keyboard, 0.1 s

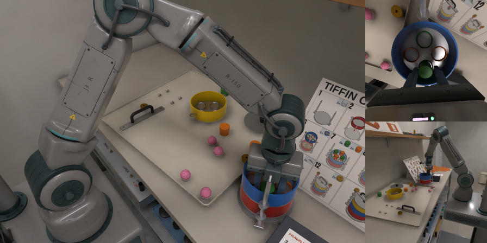R 180 567 411, 0 100 0, 94 0 -33, 41. Base. Camera 668, -3 64 77, 100 5 0

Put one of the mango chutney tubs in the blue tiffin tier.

> r7 z8
